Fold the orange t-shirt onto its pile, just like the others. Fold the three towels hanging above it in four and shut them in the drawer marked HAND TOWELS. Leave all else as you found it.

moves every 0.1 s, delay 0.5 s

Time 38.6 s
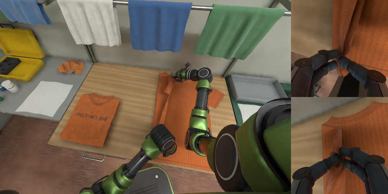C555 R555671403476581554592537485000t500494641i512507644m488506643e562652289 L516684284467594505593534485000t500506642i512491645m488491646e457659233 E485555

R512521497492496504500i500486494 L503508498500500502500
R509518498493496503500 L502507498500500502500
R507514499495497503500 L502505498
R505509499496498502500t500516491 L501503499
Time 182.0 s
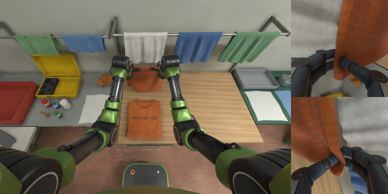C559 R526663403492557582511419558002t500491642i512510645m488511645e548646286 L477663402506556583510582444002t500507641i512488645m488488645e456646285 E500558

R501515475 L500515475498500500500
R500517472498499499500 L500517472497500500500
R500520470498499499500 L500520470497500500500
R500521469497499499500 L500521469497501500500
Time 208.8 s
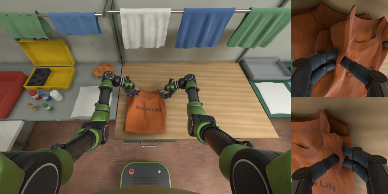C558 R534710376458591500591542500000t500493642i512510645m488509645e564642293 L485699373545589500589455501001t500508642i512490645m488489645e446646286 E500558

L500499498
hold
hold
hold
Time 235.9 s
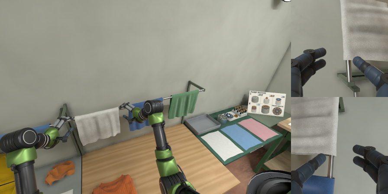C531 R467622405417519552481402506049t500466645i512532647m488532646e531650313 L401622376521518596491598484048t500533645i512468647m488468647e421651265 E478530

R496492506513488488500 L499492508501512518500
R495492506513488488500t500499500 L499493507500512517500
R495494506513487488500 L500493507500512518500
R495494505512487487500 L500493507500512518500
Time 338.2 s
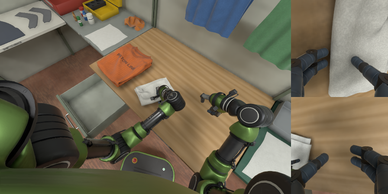C561 R578647316502593536566526429039t500472645i512527646m488528647e559658228 L524685348488595528465469589041t500530646i512472647m488471647e469656267 E515560

L499502500
L499502500
L499502500
L499503500t500498500i500502500m500501500
L499502501501499499500t500494498i500505499m500504499
L498502502t500489497i500508498m500508498
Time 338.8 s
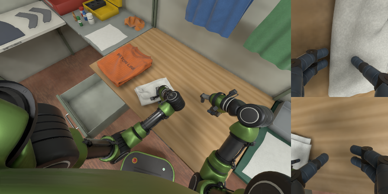C561 R578647316502593536566526429039t500472645i512527646m488528647e559658228 L524685348488595528465469589041t500530646i512472647m488471647e469656267 E515560

L498501502t500483494i500513496m500513497
L498500502502500500500t500485495i500512497m500512497
L498500501502500501500t500484495i500513497m500513497
L498501501502500501500t500488497i500510498m500511498
L498501502502500501500t500492498
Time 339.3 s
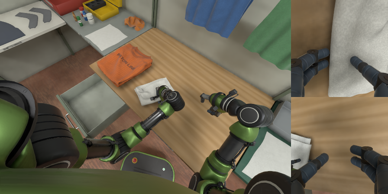C560 R578647316502593536566526429039t500472645i512527646m488528647e559658228 L524686348488595528465469588038t500528645i512474646m488473646e469656267 E515560

L498501502503500501500t500491497i500509498m500509498
L498501502503500501500t500492498i500508498m500508498
L498501502504500501500t500489496i500510497m500509497
L499501502504500502500i500510497m500510497
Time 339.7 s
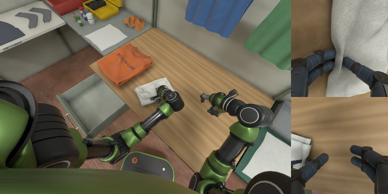C561 R578647316502593536566526429039t500472645i512527646m488528647e559658228 L524686349488595530464467588008t500511640i512487643m488486643e468656266 E515560

L499502501504500502500t500488495i500511496m500511496
L499502501505500502500
L498501502505500502500i500511496
L498501502506500502500
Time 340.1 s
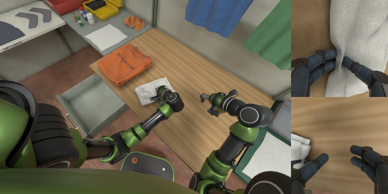C561 R578647316502593536566526429039t500472645i512527646m488528647e559658228 L523686350487593533465464586007t500511641i512488644m488487644e468656266 E515560

L498501502506500502500t500488495
L499501501506500502500i500512496
L499501501505500502500
Lt500487495
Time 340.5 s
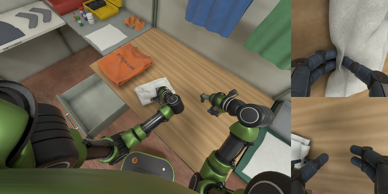C561 R578647316502593536566526429039t500472645i512527646m488528647e559658228 L523686351485591538466460585006t500511642i512488644m488488644e468656266 E515560

Lm500511496
Lt500487494
Lt500487494i500512495
Lt500486494i500513495m500512496
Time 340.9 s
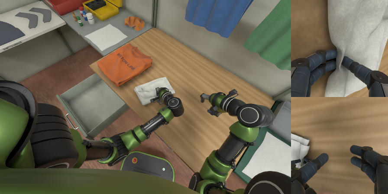C561 R578647316502593536566526429039t500472645i512527646m488528647e559658228 L523686352482588545467452581005t500511642i512488645m488488644e467656265 E515560

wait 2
L499499501
L499496501
L499491502
L498486503
L498480505m500512495
L498475505499500500500
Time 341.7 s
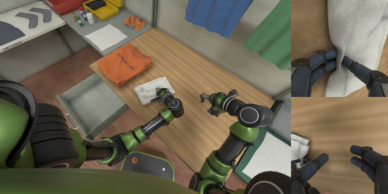C561 R578647316502593536566526429039t500472645i512527646m488528647e559658228 L523687352482587546467450580005t500511642i512488645m488489645e467656264 E515560

L497470506
L495468506498500499500
L493468506497500499500
L491468506496499498500
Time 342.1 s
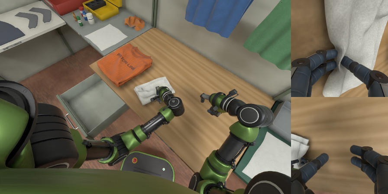C561 R578647316502593536566526429039t500472645i512527646m488528647e559658228 L522684352482587546467450580004t500510642i512488645m488489645e468656265 E515560

L491469505495499498500
L489471505494498497500i500514494
L488473504493498497500
L486473504493497497500
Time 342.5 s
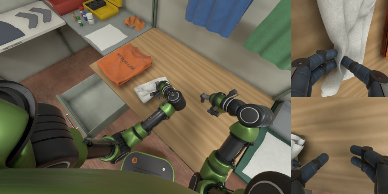C561 R578647316502593536566526429039t500472645i512527646m488528647e559658228 L521673355482588544467452581004t500510642i512488645m488489645e469656267 E515560

L485475503493497497500
L484475503494497497500t500486494
L483477502494497498500
L481477501495497498500
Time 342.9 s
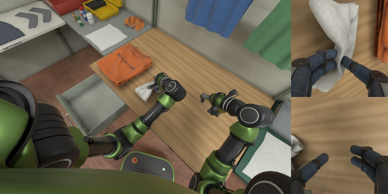C561 R578647316502593536566526429039t500472645i512527646m488528647e559658228 L518663357484591538464459584004t500510642i512488645m488489645e472655270 E515560

L479478500495497498500i500515494m500513495
L477479499496496498500
L475480498496496498500
L474482496497496498500
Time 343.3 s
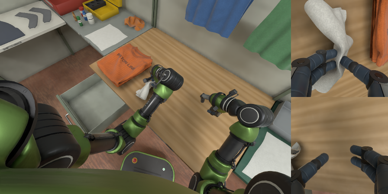C561 R578647316502593536566526429039t500472645i512527646m488528647e559658228 L513654358487595530460468586004t500509642i512488646m488488645e474653275 E515560

L475483495497496499500t500486493m500514494
L476486495498496499500
L480488496498497499500
L483491497
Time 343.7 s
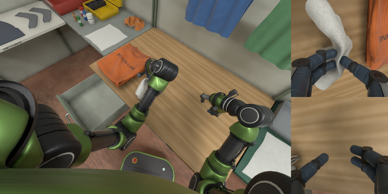C561 R578647316502593536566526429039t500472645i512527646m488528647e559658228 L506646358488596523456474586004t500509642i512488646m488488646e475652279 E515560

L489493498499498500500
L492496498
hold
hold
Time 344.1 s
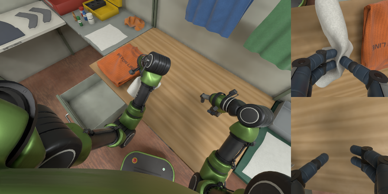C561 R578647316502593536566526429039t500472645i512527646m488528647e559658228 L497641357489597520451478584003t500509642i512488646m488488646e474651282 E515560

hold
hold
hold
hold
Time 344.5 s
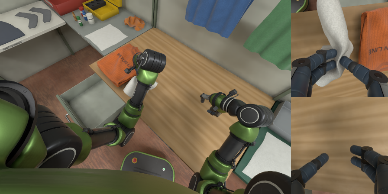C561 R578647316502593536566526429039t500472645i512527646m488528647e559658228 L493639356489598518449479584003t500509642i512488646m488488646e473651283 E515560

hold
hold
hold
hold
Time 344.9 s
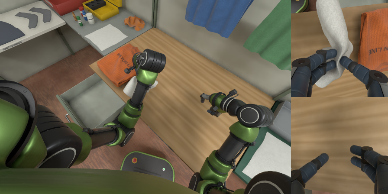C561 R578647316502593536566526429039t500472645i512527646m488528647e559658228 L493639356489598518449479584003t500509642i512488646m488488646e473651283 E515560

hold
hold
hold
hold
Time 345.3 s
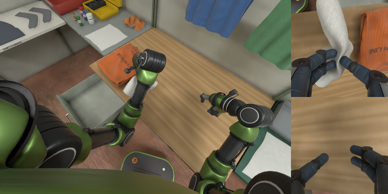C561 R578647316502593536566526429039t500472645i512527646m488528647e559658228 L493639356489598518449479584003t500509642i512488646m488488646e473651283 E515560

hold
hold
hold
hold
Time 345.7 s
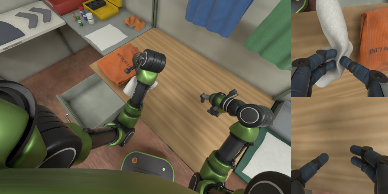C561 R578647316502593536566526429039t500472645i512527646m488528647e559658228 L493639356489598518449479584003t500509642i512488646m488488646e473651283 E515560

L499499499
L497499498
L495498498
L491497497501499500500
L487495497
L481494496502499501500
